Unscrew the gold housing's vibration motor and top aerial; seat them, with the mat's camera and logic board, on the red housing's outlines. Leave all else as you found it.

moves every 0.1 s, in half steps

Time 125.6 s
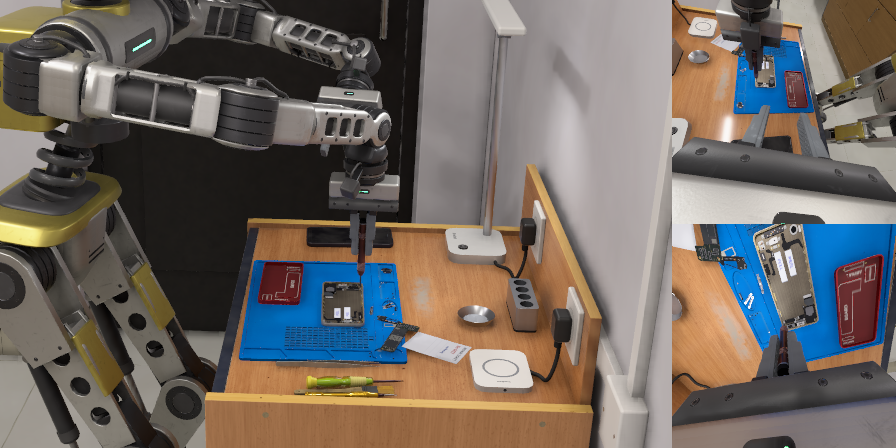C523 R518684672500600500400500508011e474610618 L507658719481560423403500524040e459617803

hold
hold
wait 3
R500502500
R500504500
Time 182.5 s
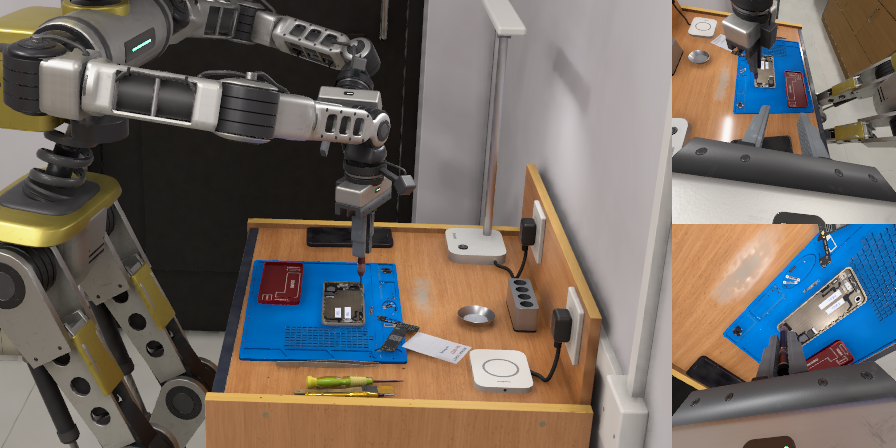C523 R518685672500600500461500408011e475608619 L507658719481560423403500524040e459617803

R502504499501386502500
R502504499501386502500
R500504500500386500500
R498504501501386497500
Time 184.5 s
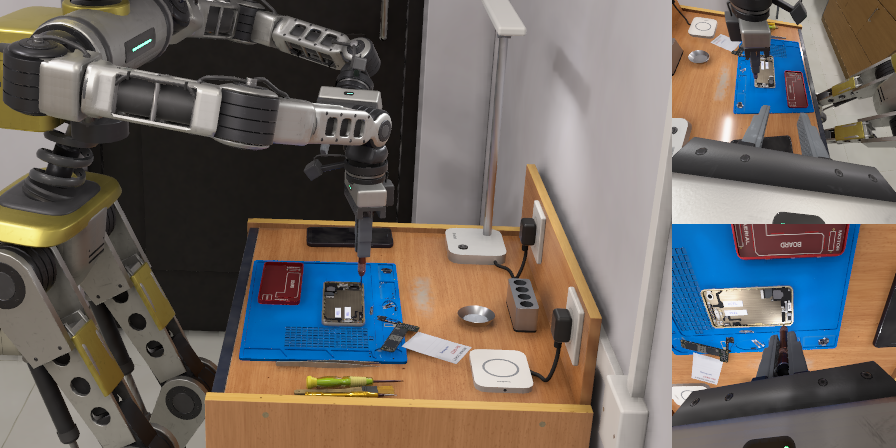C523 R518684672500600500482500598011e474610619 L507658719481560423403500524040e459617803

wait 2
R500500500
R500498500
R500494500
R500490500500506500500
R500494500500546500500
R499498498500588500500e503490501
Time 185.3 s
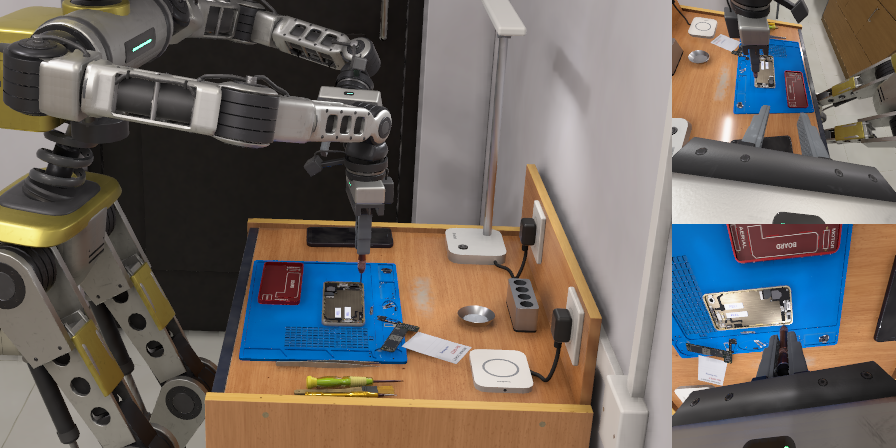C523 R518683672500600500496500600011e474609618 L507658719481560423403500524040e459617803

R499500498500608500500
R501500502500610500500
R500500500500612500500
R500500500500612500500
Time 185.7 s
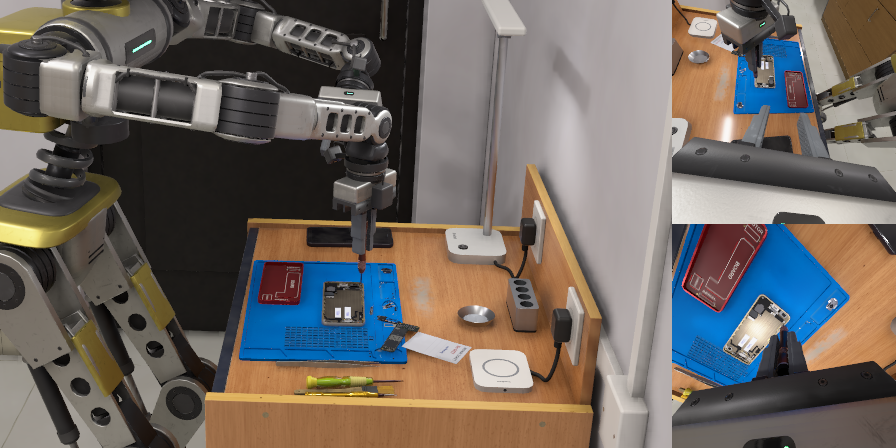C523 R518683672500600500561500579011e475608619 L507658719481560423403500524040e459618803

R500500500500612500500
R500500500500612500500
R500500500500612500500
R499500498500612500500
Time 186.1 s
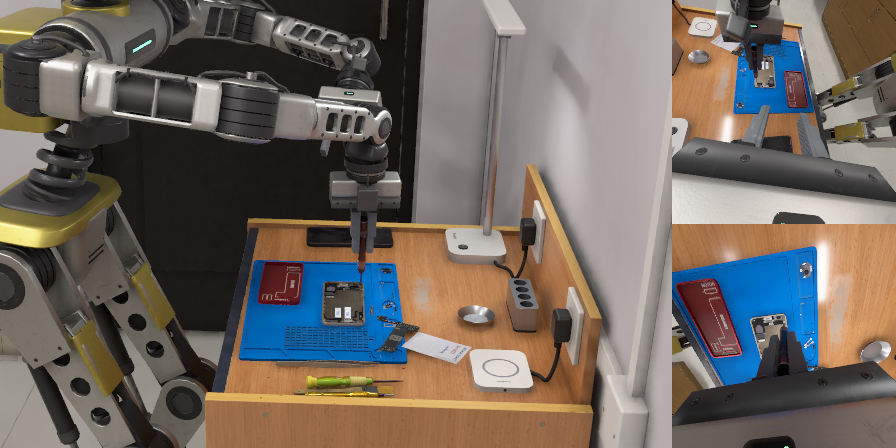C523 R518683672500600500600500498011e475608618 L507658719481560423403500524040e459618803

R499500498500612500500
R500500500500612500500
R500500500500612500500
R500500500500612500500
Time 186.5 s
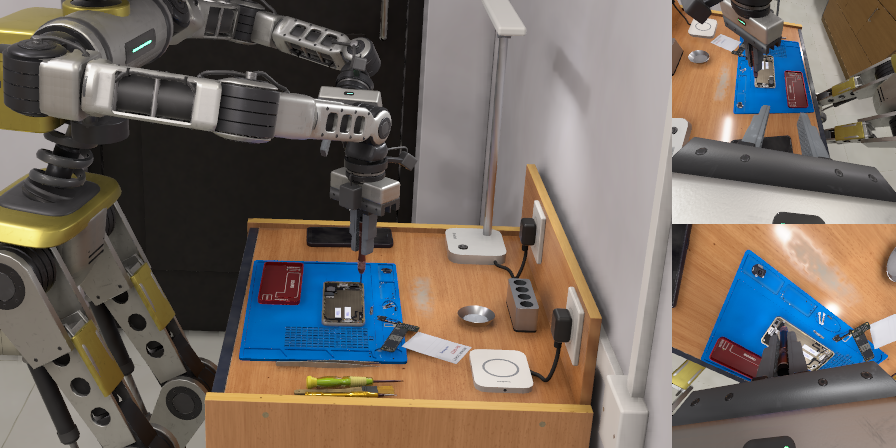C523 R518683672500600500566500425011e475608618 L507658719481560423403500524040e459618803

R500500500500612500500
R500500500500612500500
R500500500500612500500
R498500501500612500500
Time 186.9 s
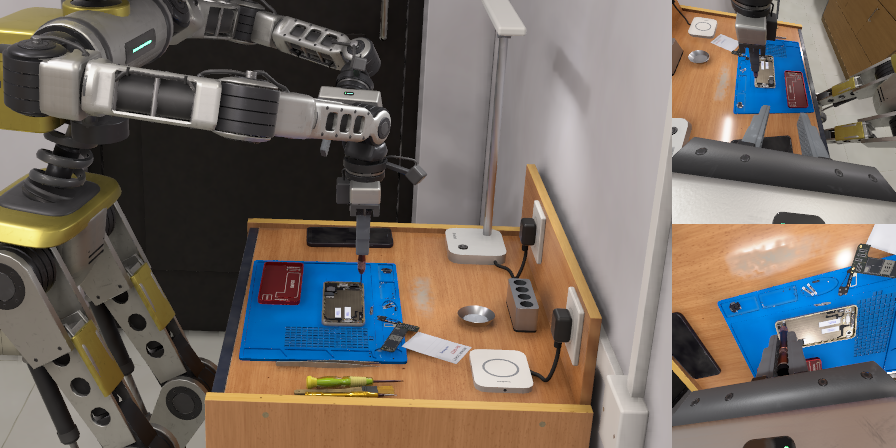C523 R518683672500600500489500401011e475607618 L507658719481560423403500524040e459618803

R498500501500612500500
R500500500500612500500
R502500499501612502500e502490508
R503500501501612502500
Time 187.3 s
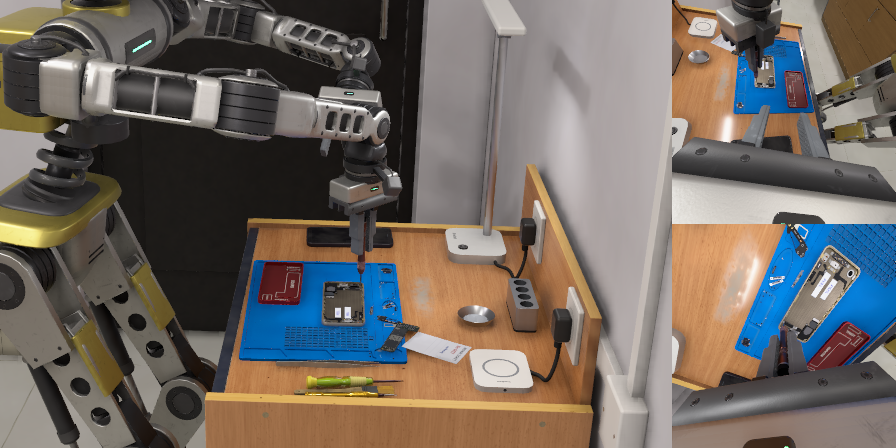C523 R518683672500600500419500441011e475606618 L507658719481560423403500524040e459617803

R500498500500612500500
R498500501500606500500
R500500500500568500500
hold
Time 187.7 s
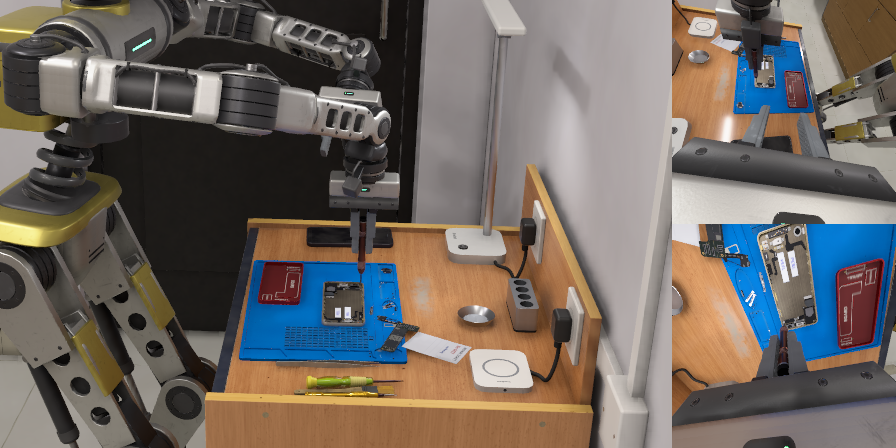C523 R518683672500600500400500507011e475605619 L507658719481560423403500524040e459617803

hold
hold
R500500500500500500500
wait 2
R500502500
R500506500
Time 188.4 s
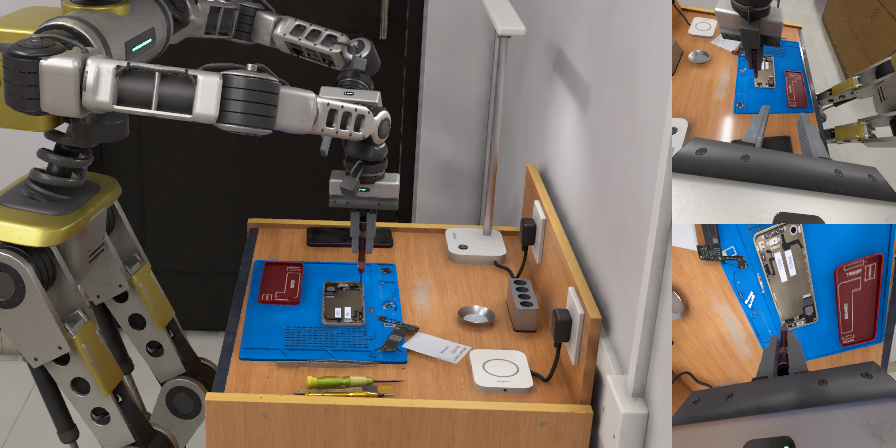C523 R518683672500600500400500508011e475605619 L507658719481560423403500524040e459617803

R500508500
hold
R500504500
hold
hold
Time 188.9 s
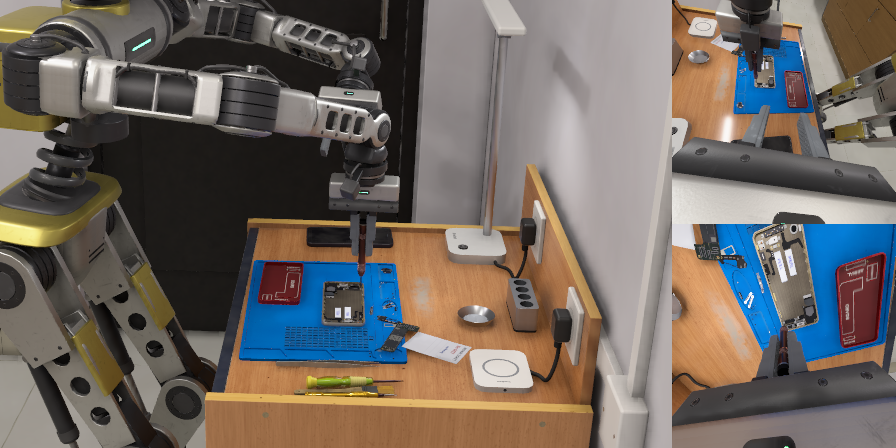C523 R518684672500600500400500508011e475606619 L507658719481560423403500524040e459617803

R500504500500454500500
R500504500500408500500
R500504500500390500500
R500504500500388500500
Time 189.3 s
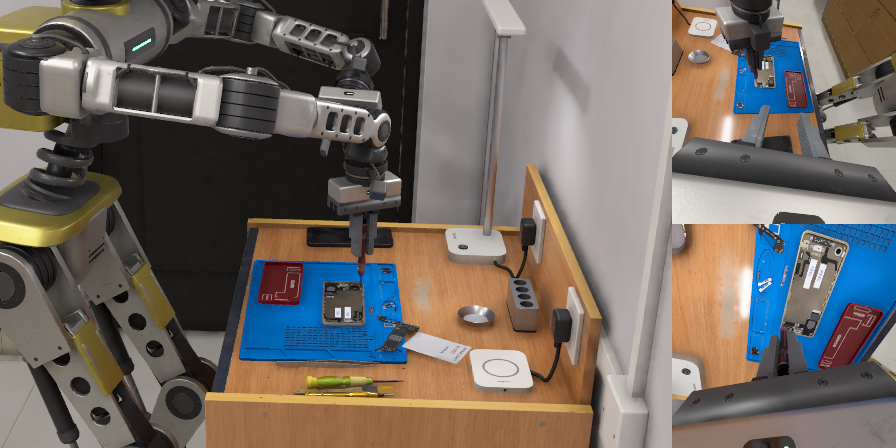C523 R518685672500600500415500448011e475607619 L507658719481560423403500524040e459617803

R500504500500386500500
R500504500500386500500
R500504500500386500500
R500504500500388500500
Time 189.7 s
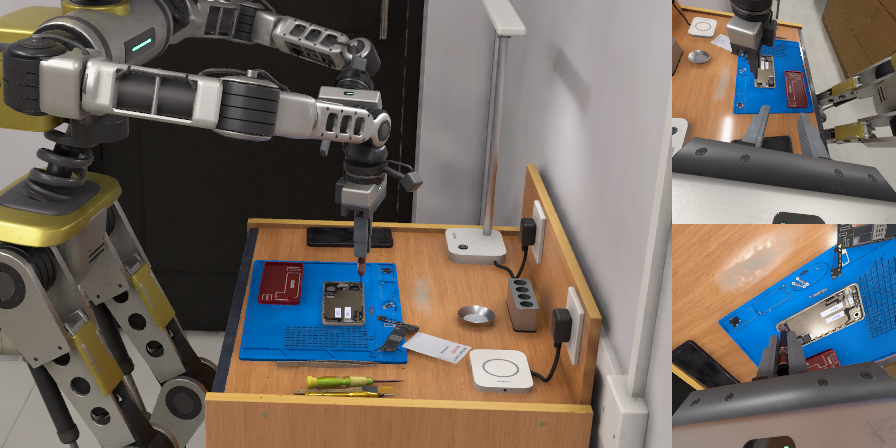C523 R518684672500600500481500402011e475607619 L507658719481560423403500524040e459617803

R499504498502388499500
R499504498502386499500
R500504500500386500500
R501504502498386501500
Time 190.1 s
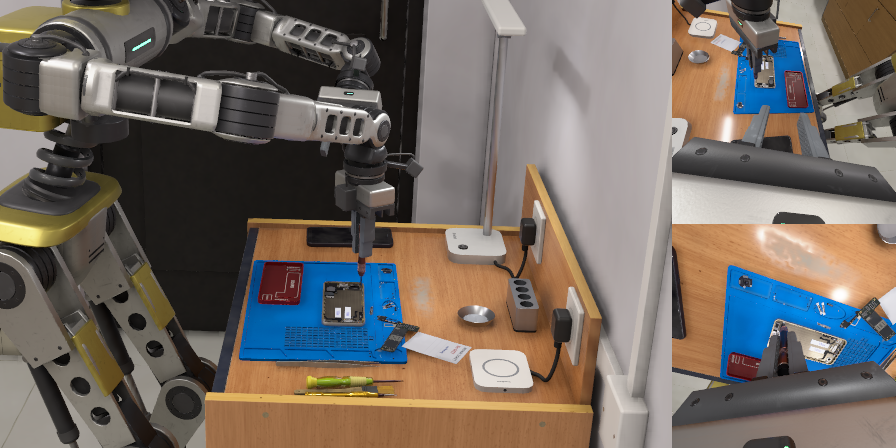C523 R518684672500600500559500420011e474608619 L507658719481560423403500524040e459617803

R500504500500386500500
R498504501500386500500
R498504501500386500500
R500504500501386502500
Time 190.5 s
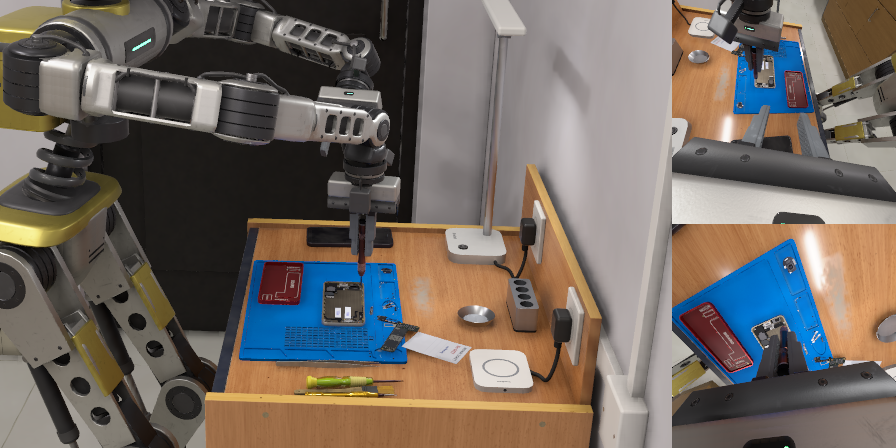C523 R518684672501600500598499480011e474608619 L507658719481560423403500524040e459617803

R500504500501388502500
R497504499500388500500
R497504499500386500500
R499504498500386500500
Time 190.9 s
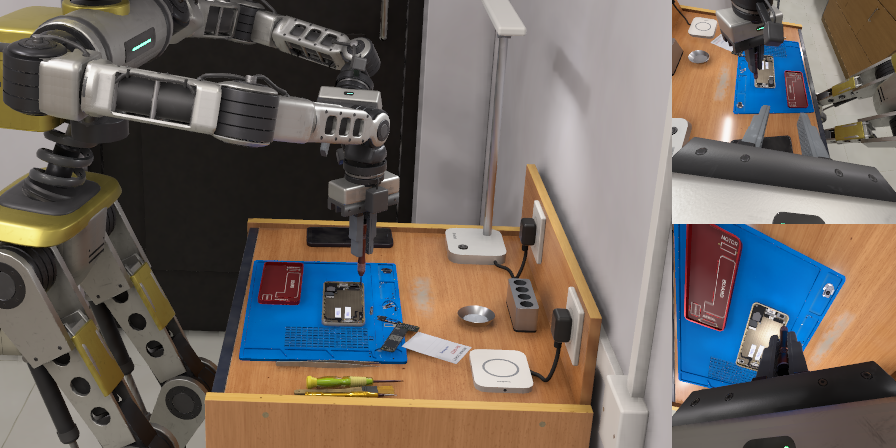C523 R518684672500600500575499566011e474609618 L507658719481560423403500524040e459617803

R499504498500386500500
R500504500498386501500
R500504500498386501500
R498504501500394500500
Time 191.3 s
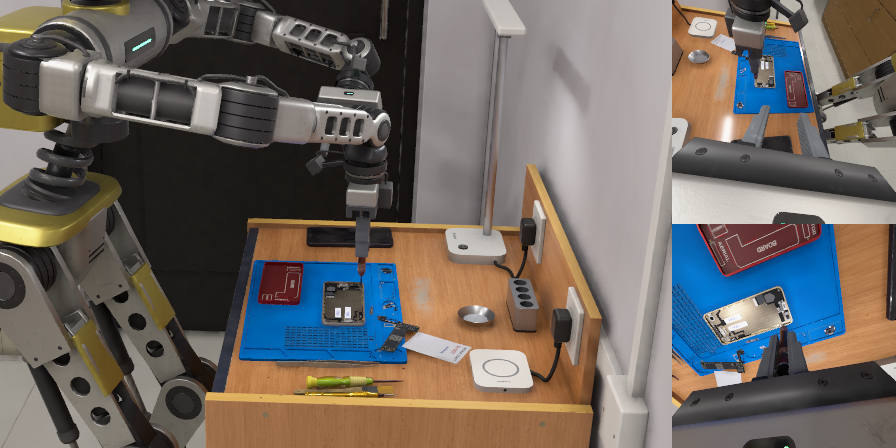C523 R518684672500600500502500600011e474609618 L507658719481560423403500524040e459617803

R497504499500432500500
hold
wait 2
R499502498
R499498498
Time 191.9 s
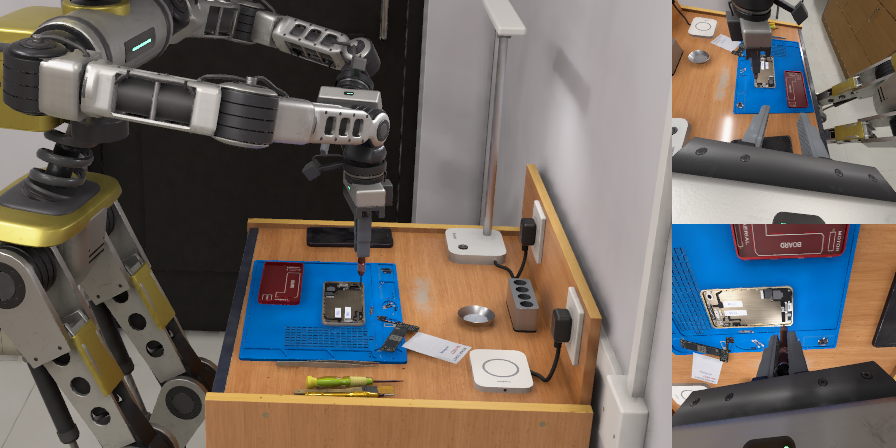C523 R518684672501600500482500598011e474609618 L507658719481560423403500524040e459617803

R499494498
R500490500
hold
hold
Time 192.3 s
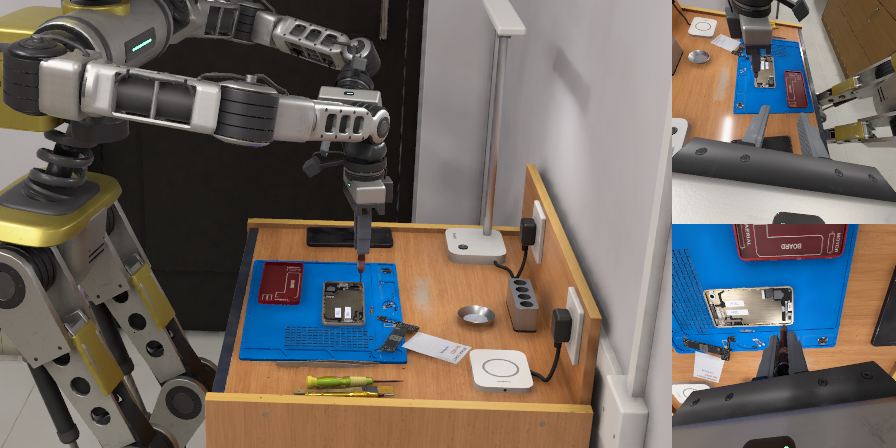C523 R518683672500600500482500598011e474609618 L507658719481560423403500524040e459617803

hold
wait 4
R502500499501546502500
R502500499501592502500
R501500502500610500500e501490504
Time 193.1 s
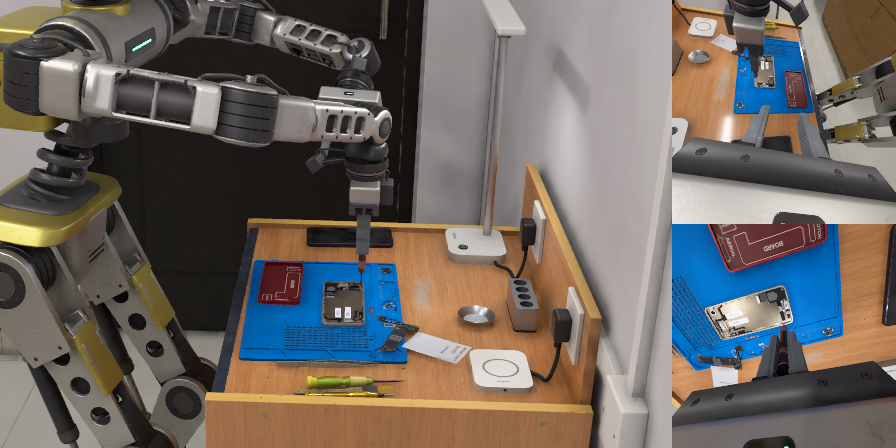C523 R518683672500600500505500600011e474609618 L507658719481560423403500524040e459617803

R498500501500610500500
R498498501500612500500
R500500500500612500500
R500500500500612500500
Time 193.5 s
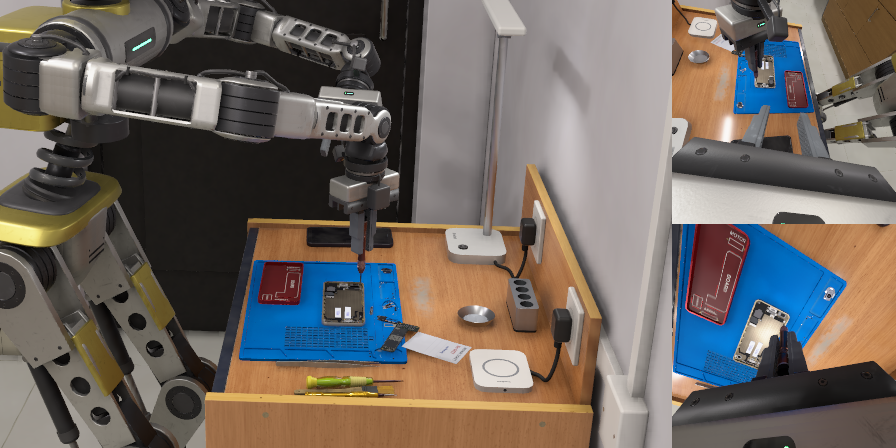C523 R518683672500600500577500564011e475607618 L507658719481560423403500524040e459617803

R500500500500612500500
R500500500500612500500
R500500500500612500500
R500500500500612500500
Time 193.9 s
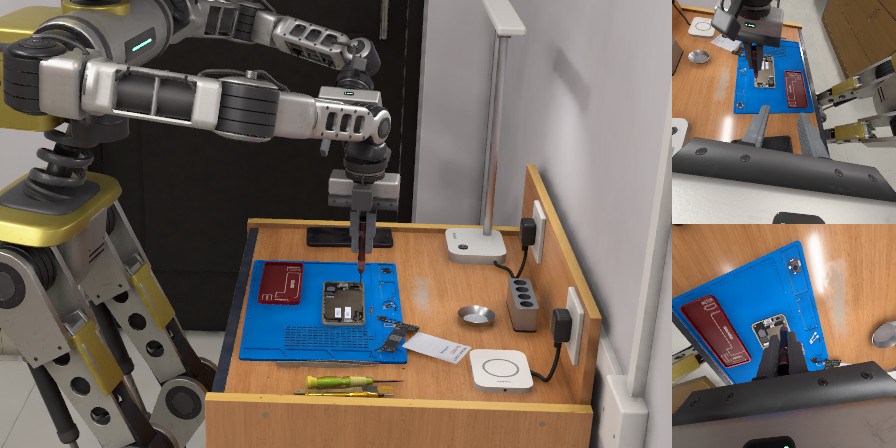C523 R518683672500600500597500477011e475607618 L507658719481560423403500524040e459617803

R500498500500612500500
R500500500500612500500
R500500500500612500500
R500500500500612500500
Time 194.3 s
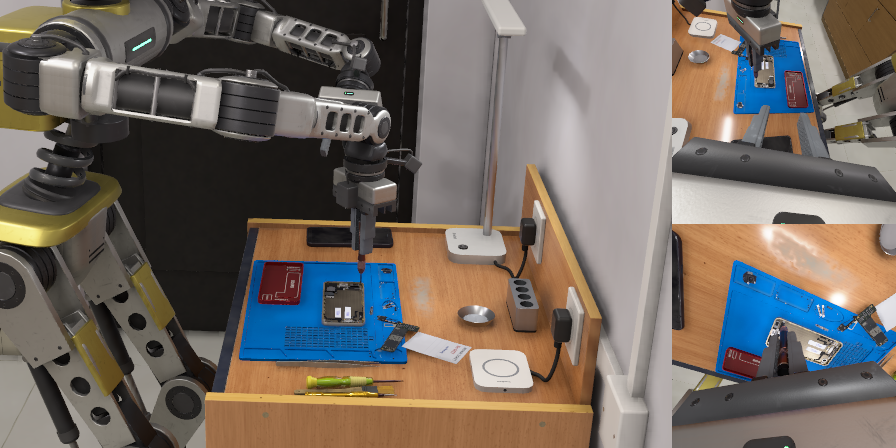C523 R518683672500600500549500413011e475607618 L507658719481560423403500524040e459617803

R500500500500612500500
R500500500500612500500
R500500500500612500500
R498500501500612500500
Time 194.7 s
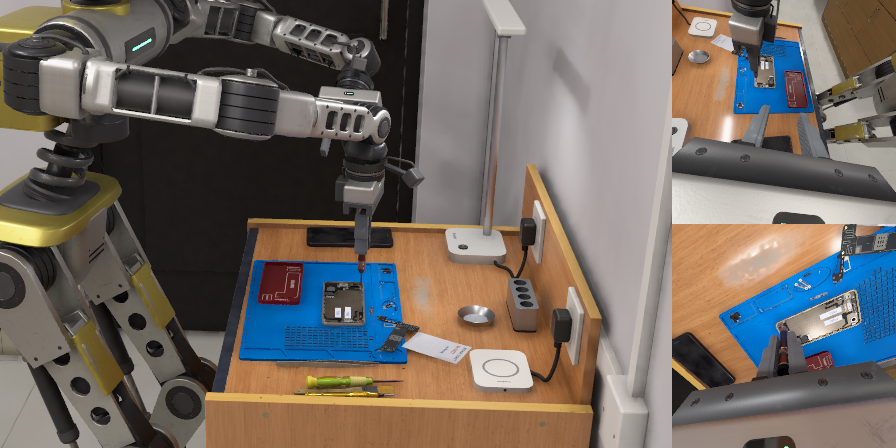C523 R518683672500600500469500405011e475607618 L507658719481560423403500524040e459617803

R498500501500612500500e501490504
R502500499501612502500
R502500499501612502500
R498500501500612500500
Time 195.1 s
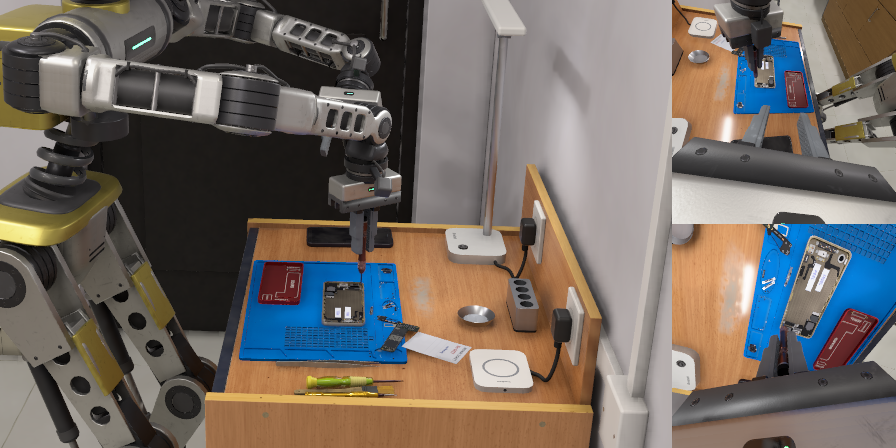C523 R518683672500600500409500459011e475606619 L507658719481560423403500524040e459617803

R500498500500604500500
R500498500500566500500
R500500500500526500500
hold
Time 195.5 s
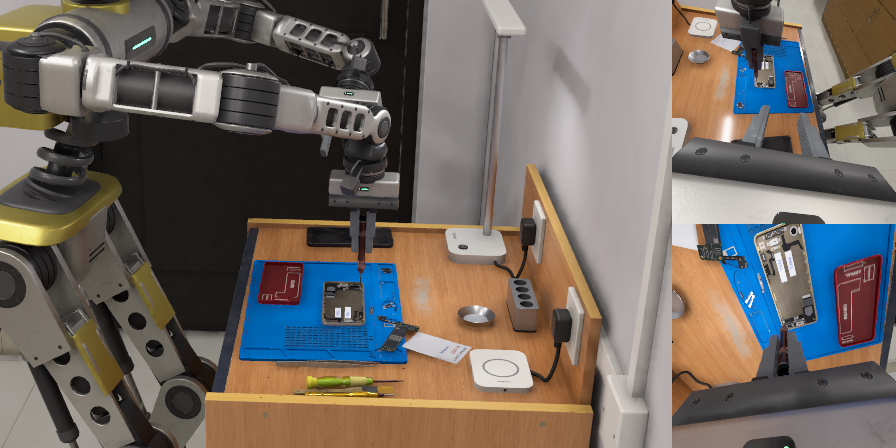C523 R518683672500600500400500507011e475605619 L507658719481560423403500524040e459617803

hold
hold
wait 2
R500504500
R500508500
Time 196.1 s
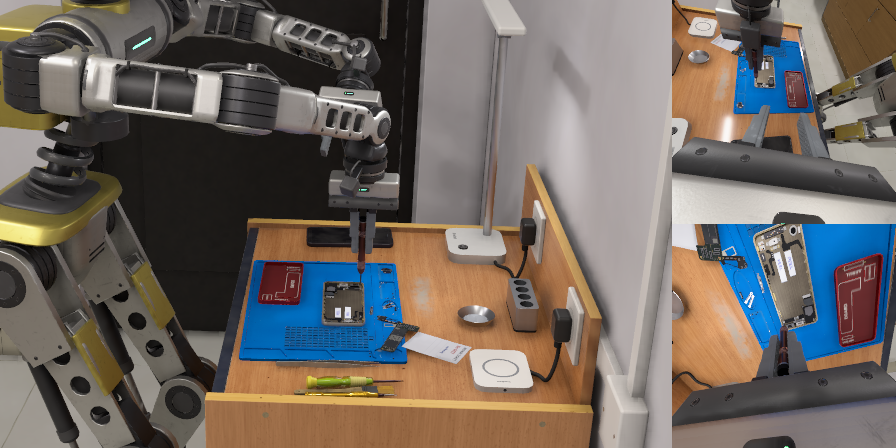C523 R518684672500600500400500508011e475605619 L507658719481560423403500524040e459617803

R500508500
hold
R500502500
R500504500
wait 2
R500500500
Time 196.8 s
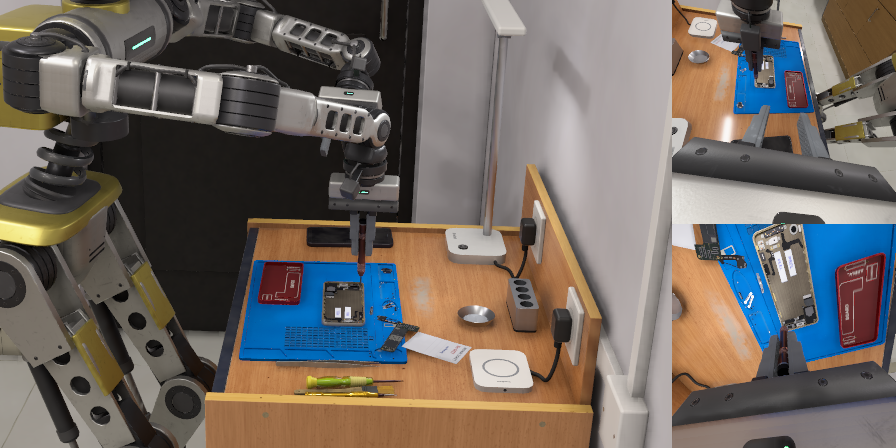C523 R518684672500600500400500508011e475606619 L507658719481560423403500524040e459617803

R500498500
hold
R500500500
R500502500
R500504500
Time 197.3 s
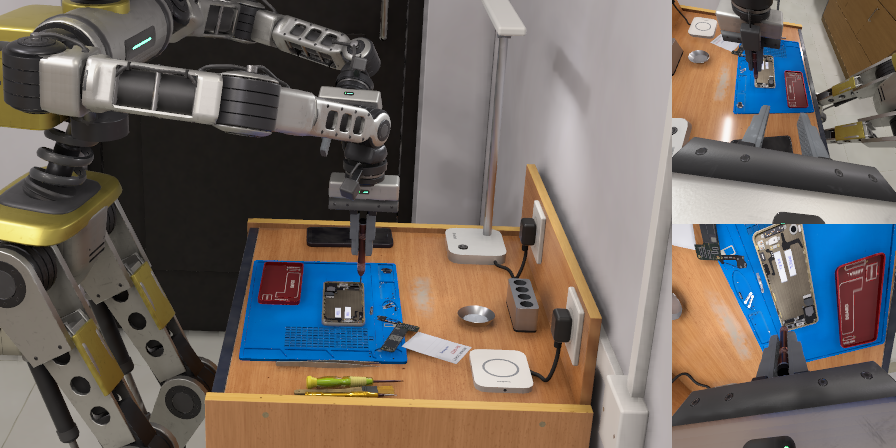C523 R518684672500600500400500508011e475606619 L507658719481560423403500524040e459617803

hold
hold
R500502500
R500498500
R500500500
hold
R500504500
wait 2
R500504500500454500500
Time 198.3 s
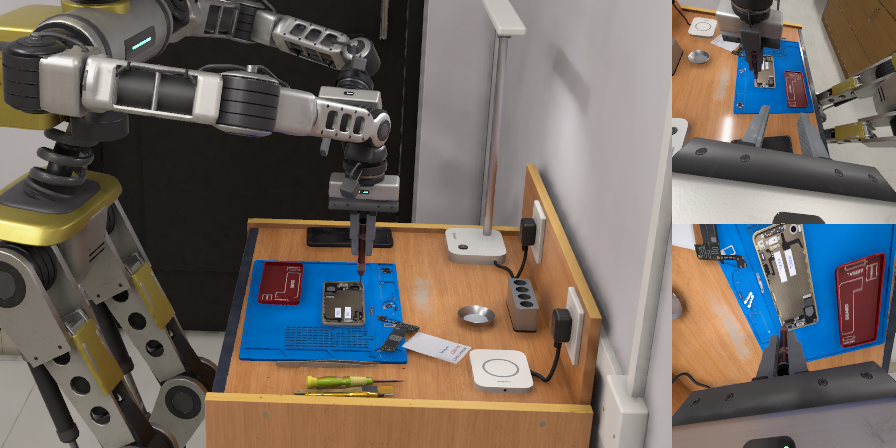C523 R518684672500600500400500504011e475606619 L507658719481560423403500524040e459617803

R502504499500408500500
R502502499500390500500
R500502500500388500500
R500502500500388500500
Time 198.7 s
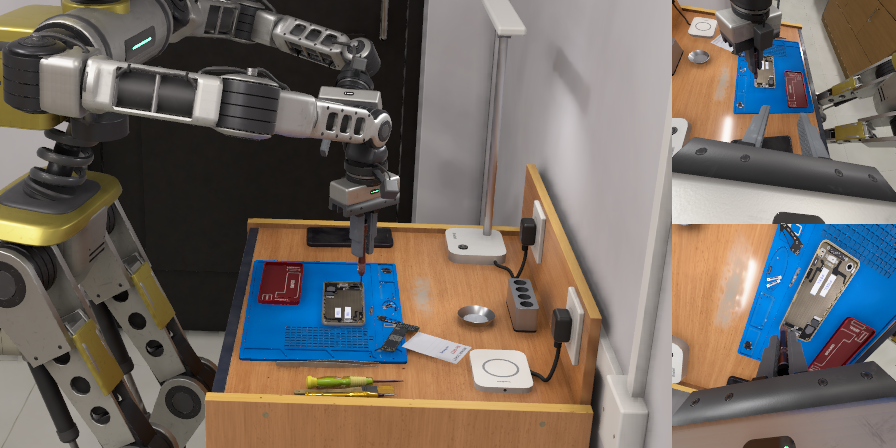C523 R518684672500600500428500431011e475607619 L507658719481560423403500524040e459617803

R500502500500388500500
R500502500500388500500
R500502500500388500500
R500502500500388500500
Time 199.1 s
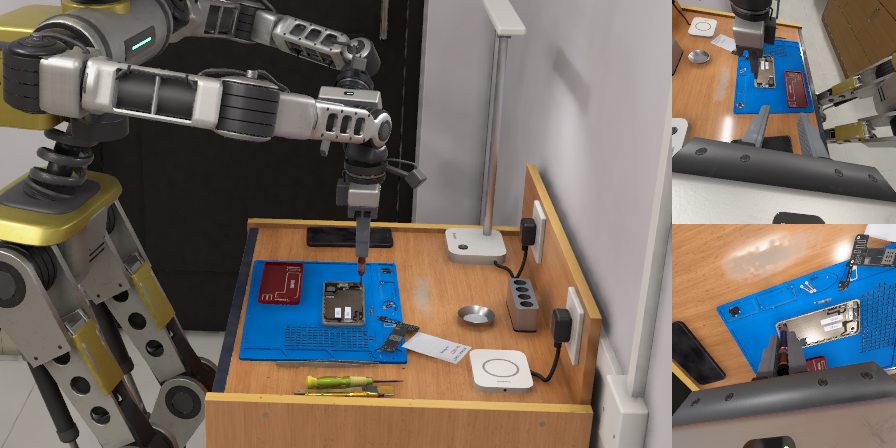C523 R518684672500600500491500400011e475608619 L507658719481560423403500524040e459617803

R500502500500388500500
R500502500500388500500
R500502500500388500500
R500502500500386500500
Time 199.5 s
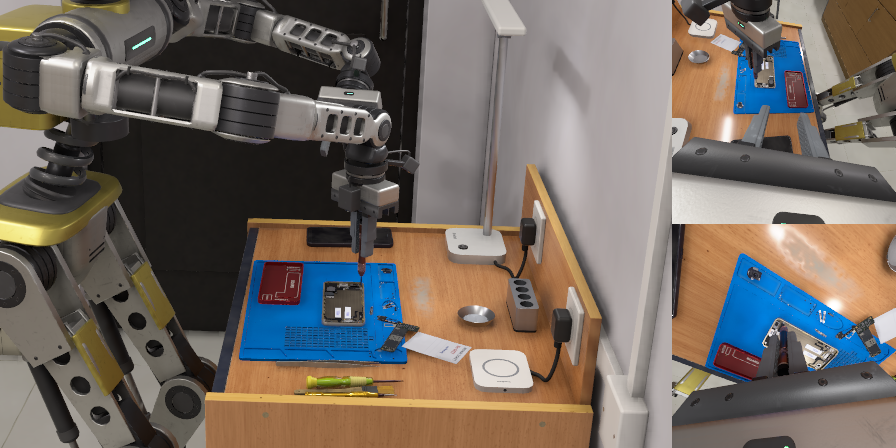C523 R518684672500600500575500434011e475608619 L507658719481560423403500524040e459617803

R500502500500386500500
R500502500500388500500
R500502500500388500500
R498502501500388500500
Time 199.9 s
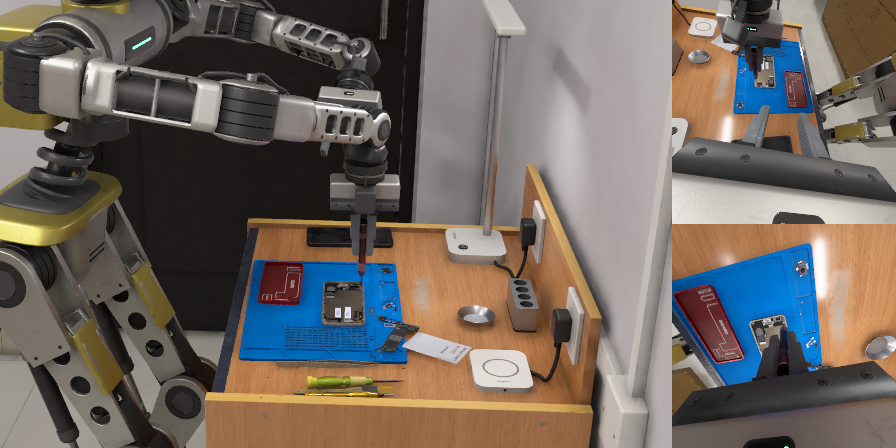C523 R518684672500600500599500511011e474609619 L507658719481560423403500524040e459617803

R500502500501388502500
R502502499501388502500
R500502500500388500500
R500502500500388500500
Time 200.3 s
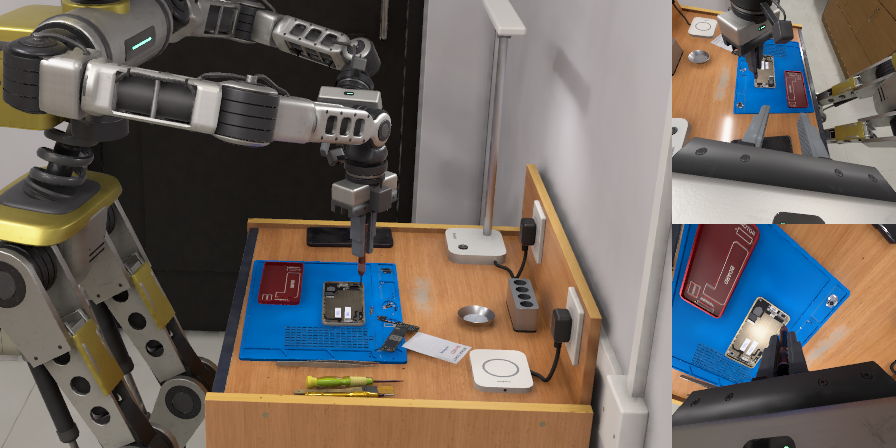C523 R518684672500600500567500574011e474609619 L507658719481560423403500524040e459617803

R499502498500388500500
R500502500500388500500
R500502500500394500500
R500502500500434500500
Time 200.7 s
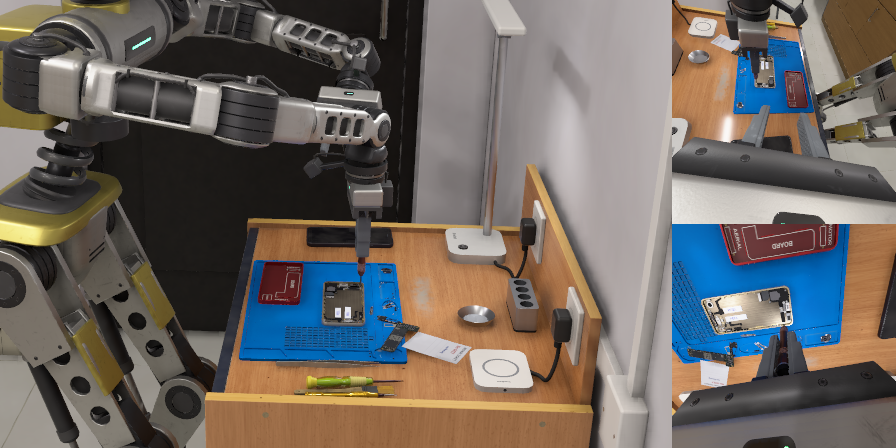C523 R518684672500600500486500599011e474609619 L507658719481560423403500524040e459617803

R500502500500476500500
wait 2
R500500500
R500496500
R502494499
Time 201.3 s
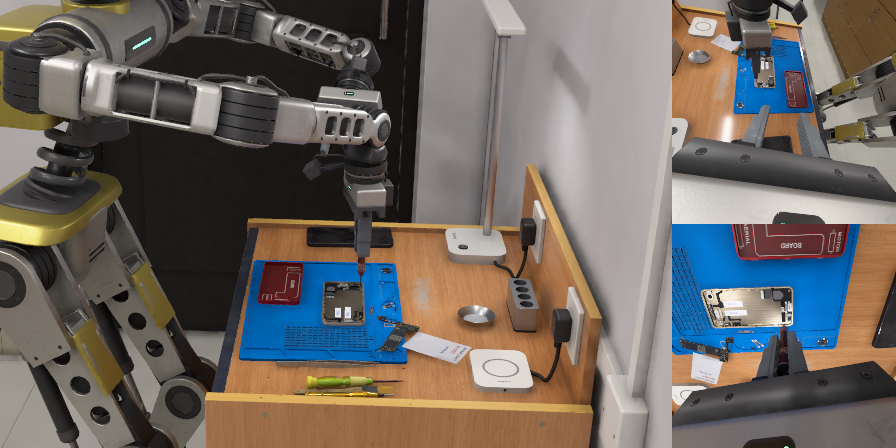C523 R518684672500600500482500598011e474609618 L507658719481560423403500524040e459617803

R502490499
hold
hold
hold
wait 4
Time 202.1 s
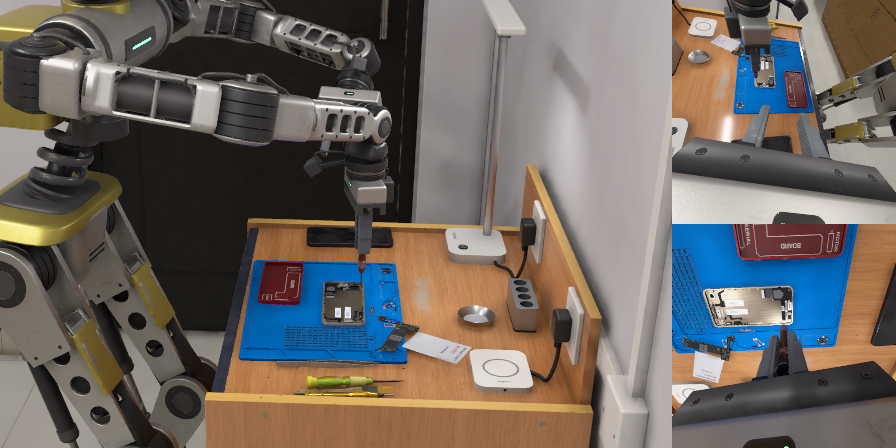C523 R518683672500600500482500598011e474609618 L507658719481560423403500524040e459617803

R500500500500546500500
R500500500500592500500
R500500500500610500500e503494503
R500500500500610500500
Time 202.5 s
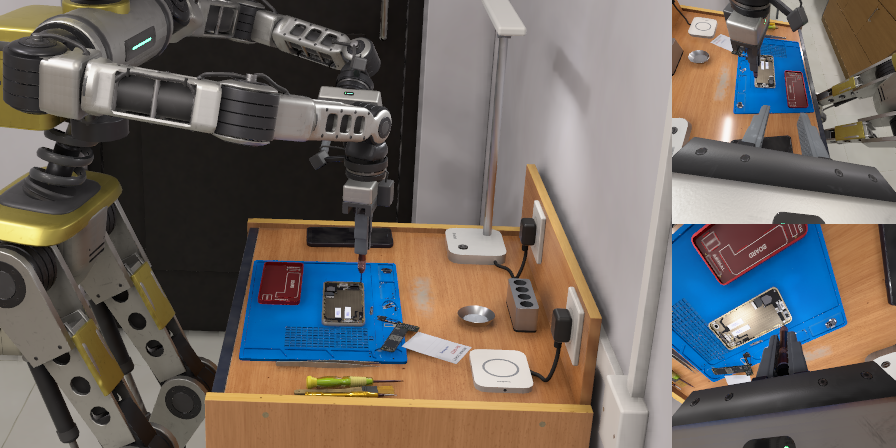C523 R518683672500600500535500594011e474608618 L507658719481560423403500524040e459617803

R498498501500612500500
R500498500500612500500
R500500500500612500500
R500502500500612500500
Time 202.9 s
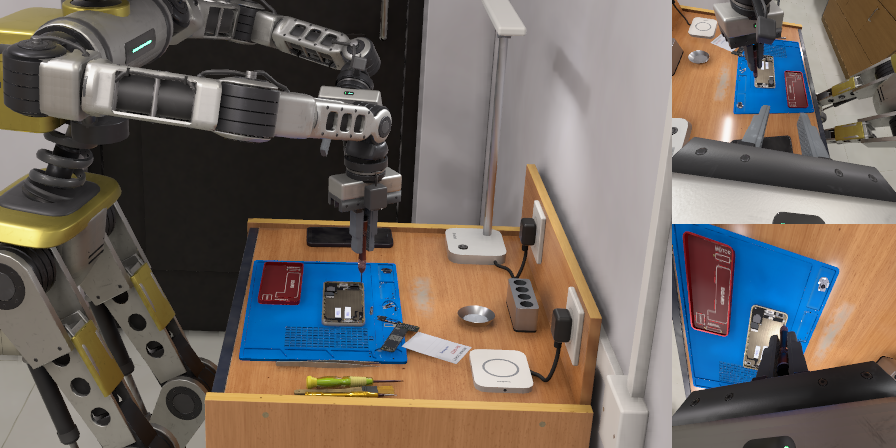C523 R518683672500600500588500547011e475608619 L507658719481560423403500524040e459618803

R500500500500612500500
R500500500500612500500
R500500500500612500500
R500500500500612500500
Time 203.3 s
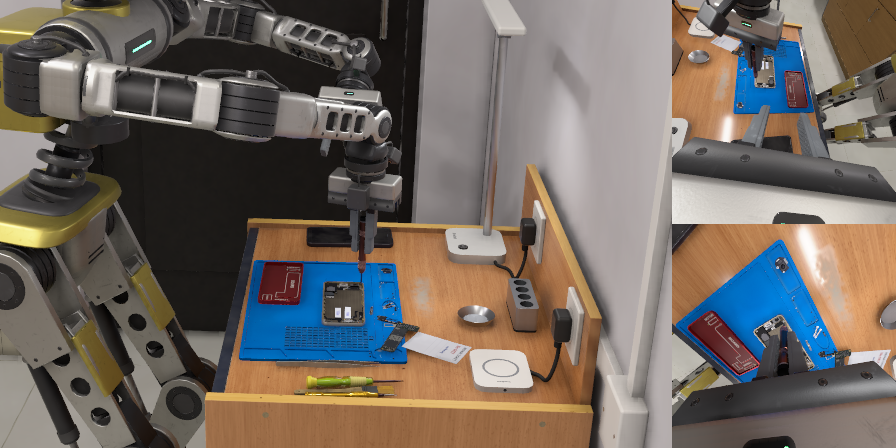C523 R518683672500600500591500458011e475607619 L507658719481560423403500524040e459618803

R500500500500612500500
R500500500500612500500
R500500500500612500500
R500500500500612500500e501492502
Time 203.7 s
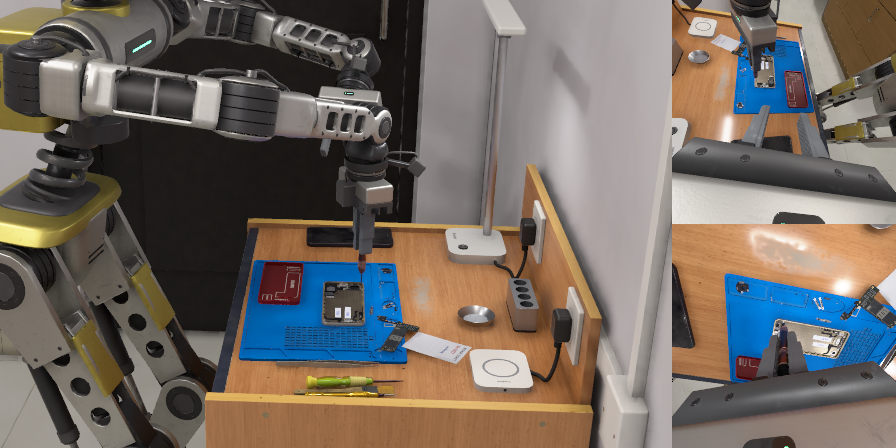C523 R518683672500600500530500405011e475607619 L507658719481560423403500524040e459618803

R500500500500612500500
R500500500500612500500
R500500500500612500500
R500498500500612500500
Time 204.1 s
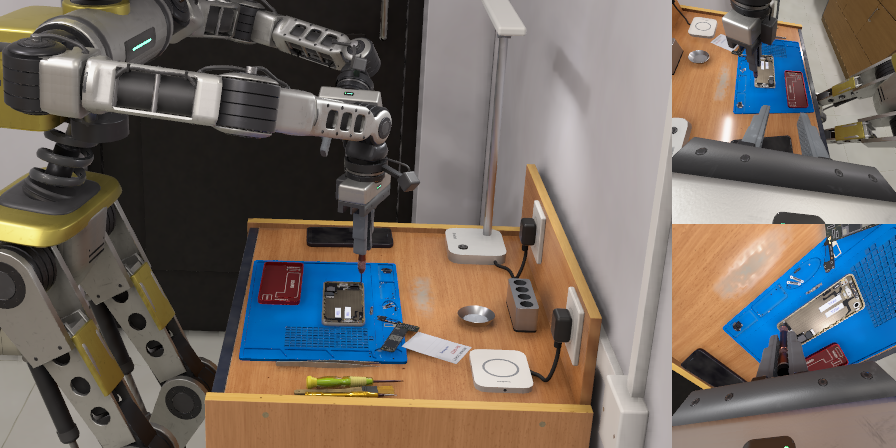C523 R518683672500600500459500409011e475606619 L507658719481560423403500524040e459617803

R498500501500612500500
R498500501500612500500
R500500500500612500500
R500498500500606500500
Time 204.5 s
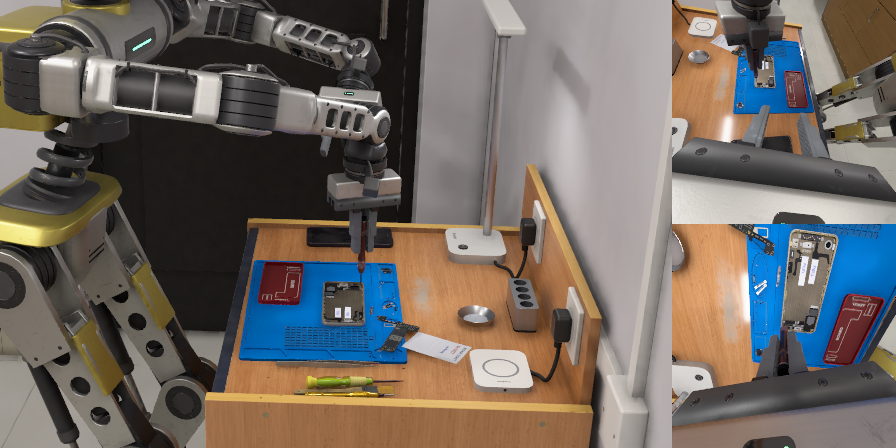C523 R518683672500600500402500478011e475605619 L507658719481560423403500524040e459617803

R500500500500566500500e501490504
R502500499501524502500
R502500499
hold
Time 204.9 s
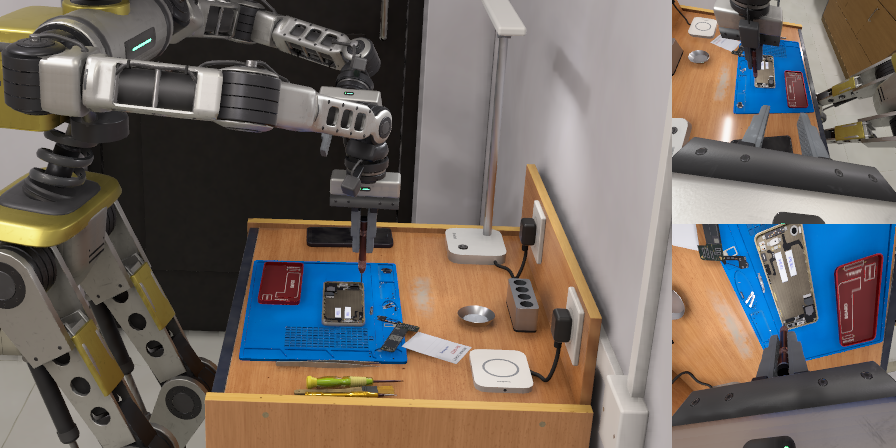C523 R518683672500600500400500508011e475604620 L507658719481560423403500524040e459617803

hold
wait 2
R500504500
R500508500
hold
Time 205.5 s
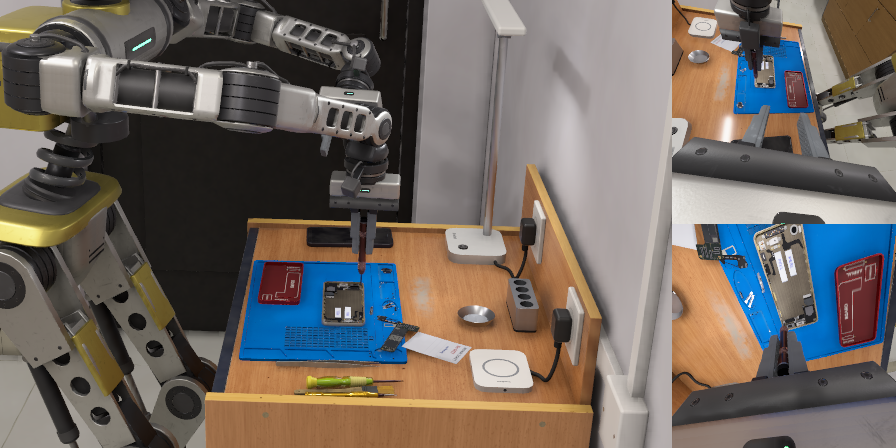C523 R518684672500600500400500508011e475605620 L507658719481560423403500524040e459617803

R500504500
R498504501499502498500
R498504501
R500504500500500500500
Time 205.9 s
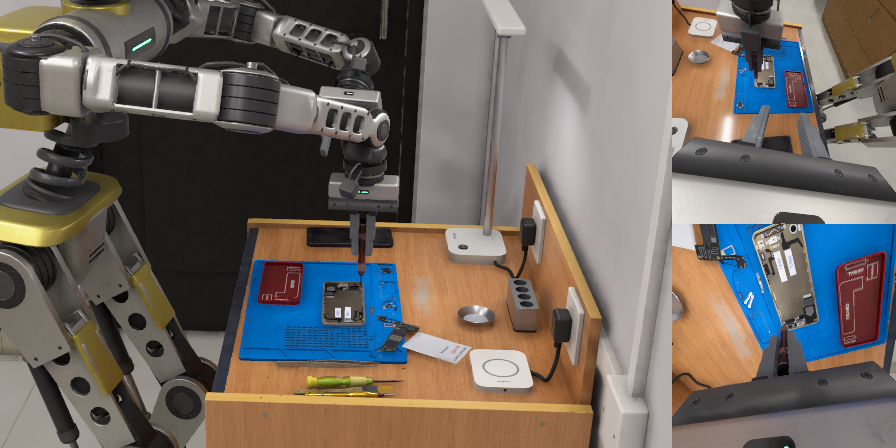C523 R518684672501600500400501509011e475605620 L507658719481560423403500524040e459617803

hold
hold
R500504500500454500500
R500504500500408500500
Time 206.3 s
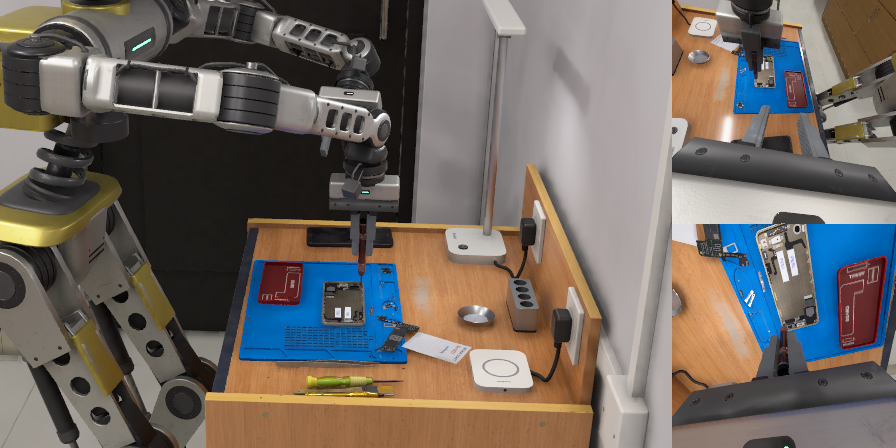C523 R518684672500600500400500496011e475605620 L507658719481560423403500524040e459617803

R499504498500388500500
R499504498500386500500
R499504498500386500500
R499504498500388500500
